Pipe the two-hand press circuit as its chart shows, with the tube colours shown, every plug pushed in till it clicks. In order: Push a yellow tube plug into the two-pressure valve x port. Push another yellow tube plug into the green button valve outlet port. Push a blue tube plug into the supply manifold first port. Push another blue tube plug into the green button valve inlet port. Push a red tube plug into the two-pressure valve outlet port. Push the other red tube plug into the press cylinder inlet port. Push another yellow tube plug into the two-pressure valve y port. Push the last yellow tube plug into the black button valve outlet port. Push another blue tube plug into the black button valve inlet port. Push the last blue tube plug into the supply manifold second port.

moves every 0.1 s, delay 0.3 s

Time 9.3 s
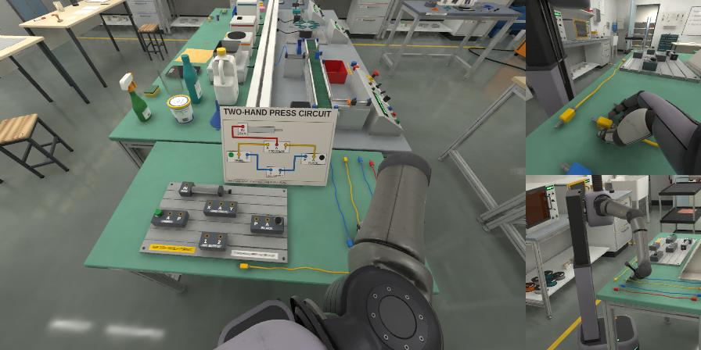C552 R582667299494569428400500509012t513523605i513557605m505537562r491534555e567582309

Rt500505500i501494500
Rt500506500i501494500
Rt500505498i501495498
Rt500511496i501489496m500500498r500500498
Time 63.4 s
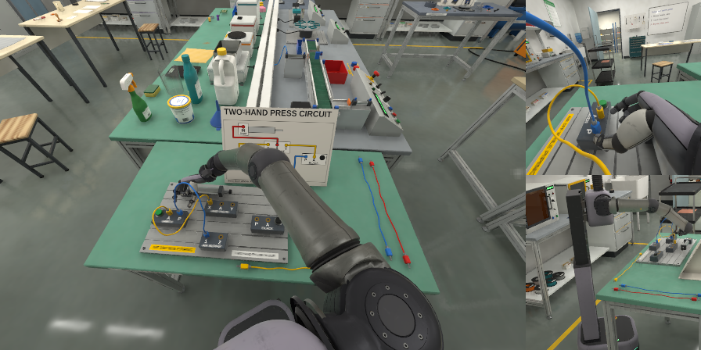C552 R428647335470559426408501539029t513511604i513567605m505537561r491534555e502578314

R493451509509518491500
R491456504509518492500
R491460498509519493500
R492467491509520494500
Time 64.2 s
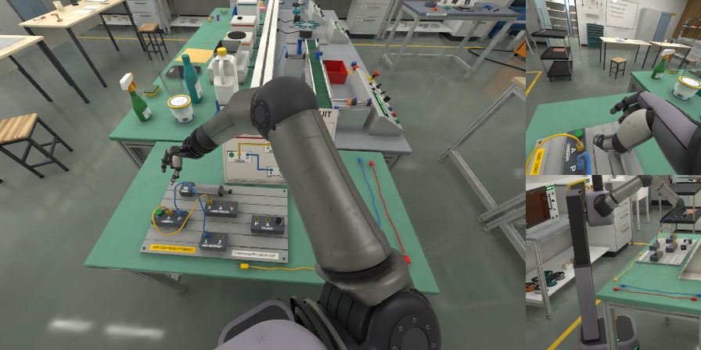C552 R424619340456578456433504574029t513511604i513567605m505537562r491534555e505540305

R511494479504510498500
R508496488503506499500
R503498494
hold
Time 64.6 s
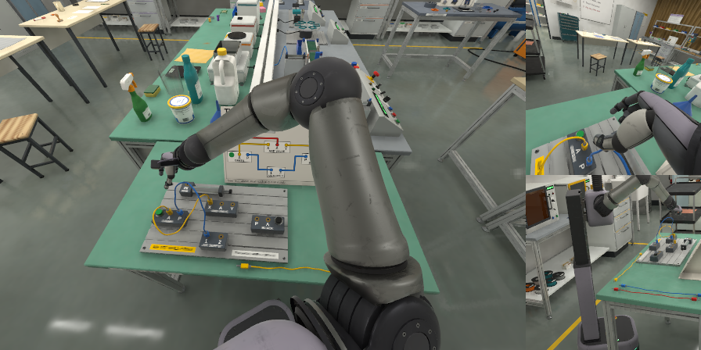C552 R426616332452583470449501586029t513511604i513567605m505537562r491534555e520540309

hold
hold
hold
hold
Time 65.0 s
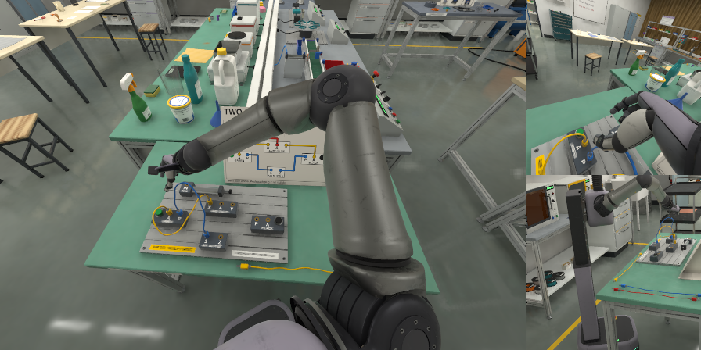C552 R427616330452583473451500587029t513511604i513567605m505537562r491534555e524542311

B500501499
B504507495
B511517486
B518528476
B524538467
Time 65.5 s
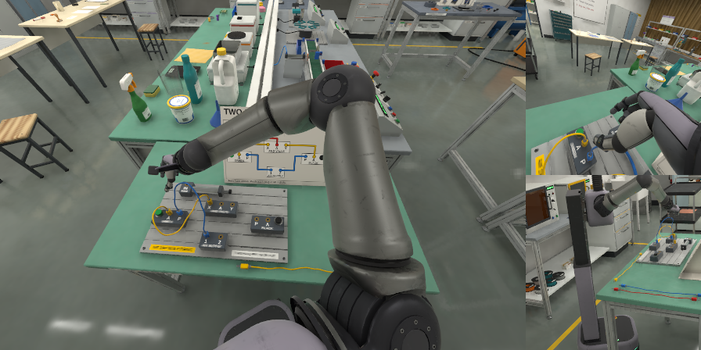C552 R427615330452583473451500587029t513511604i513567605m505537562r491534555e522542311

B529546461
B532550457
B533550457
B531548459
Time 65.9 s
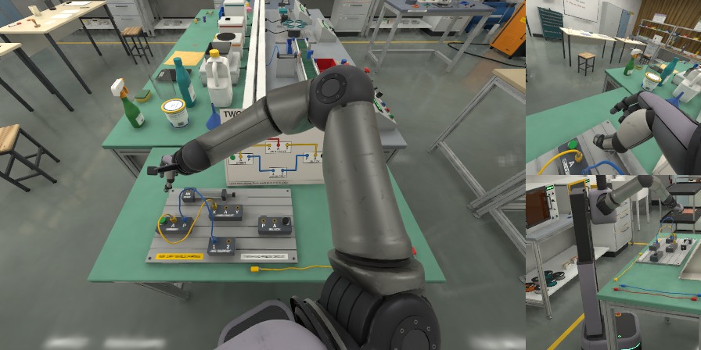C552 R427616330452583473451500587029t513511604i513567605m505537562r491534555e523542311

B527543463
B522535470
B516524479
R503498499 B508512489
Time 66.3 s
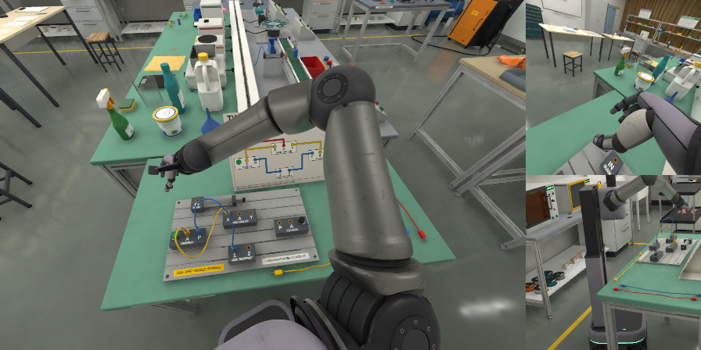C552 R428616330452583473451500587029t513511604i513567605m505537562r491534555e524542310

hold
hold
hold
hold
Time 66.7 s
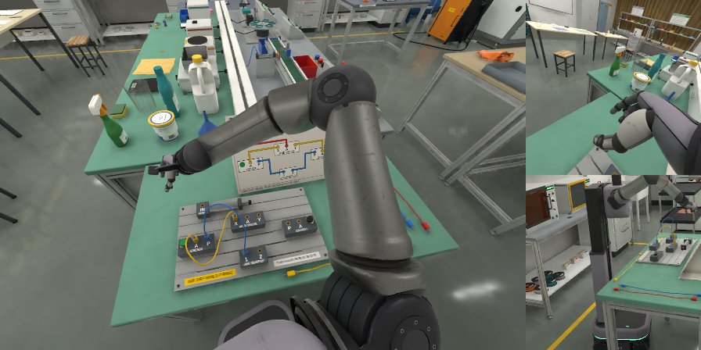C552 R428616330452584473451500587029t513511604i513567605m505537562r491534555e525541310

hold
hold
hold
R502499499
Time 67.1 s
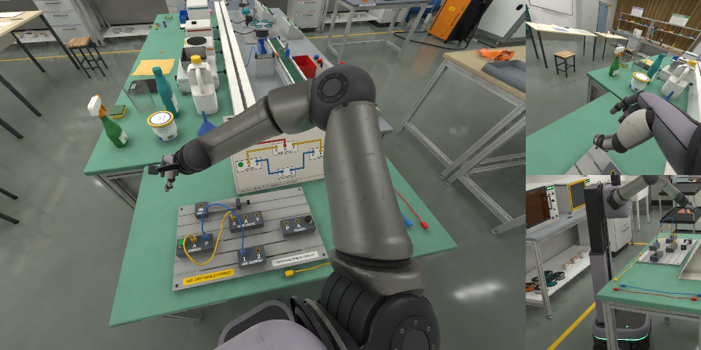C552 R427616330452583473451500587029t513511604i513567605m505537562r491534555e524541310

R508500500500500499500
R516501501500500497500
R526504502501503494500
R535507504501506491500
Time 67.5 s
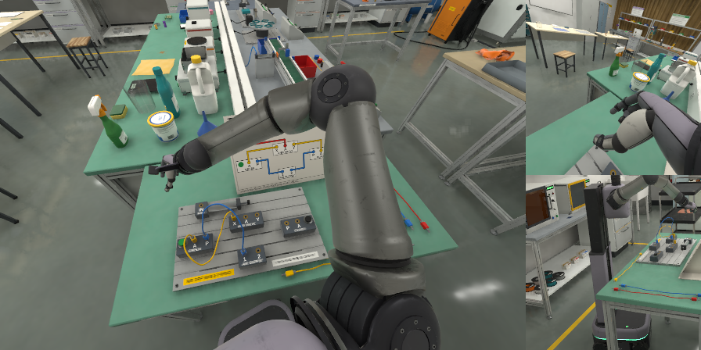C552 R428616331452584473451500587029t513511604i513567605m505537562r491534555e524541310

R545511505501510488500
R552513507500513485500e515483489
R558515507499515484500
R561516508499515483500
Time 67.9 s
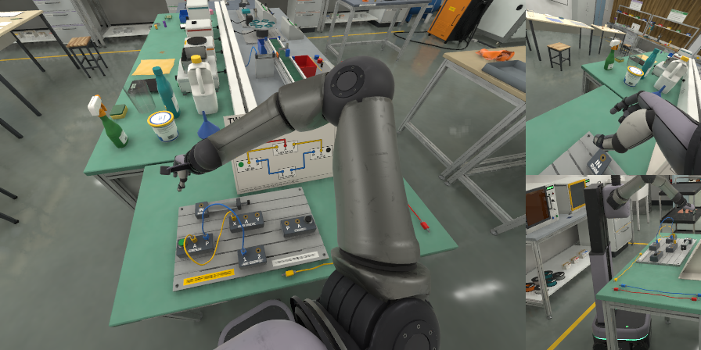C552 R439618332459588476456504590029t513511604i513567605m505537562r491534555e528537308

R562517507498515483500
R563518507496515484500
R563518506495515485500
R564517506495515487500
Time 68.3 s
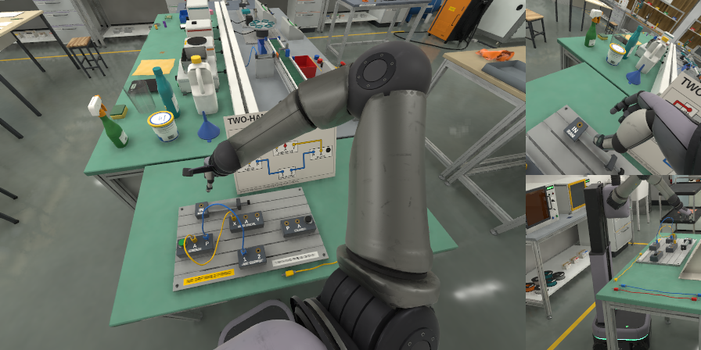C552 R461624335472594481474512596029t513511604i513567605m505537562r491534555e534532304

R563516505495515488500
R563516504495515489500e523501495
R563516503495515490500
R564516503495515491500
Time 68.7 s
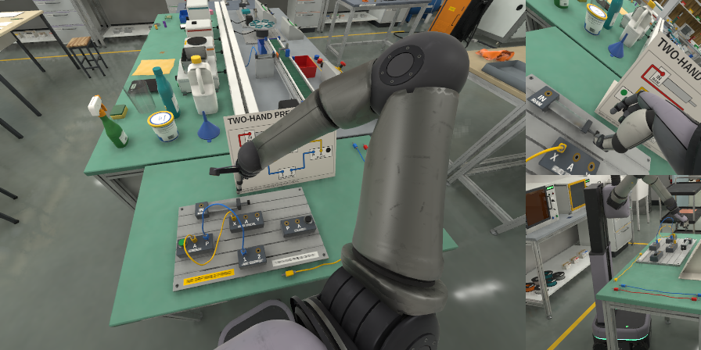C552 R483630338483596479494520598029t513511604i513567605m505537562r491534555e540530302

R564515502495514491500
R564514501495514492500
R564514500496514493500
R565514499496515493500
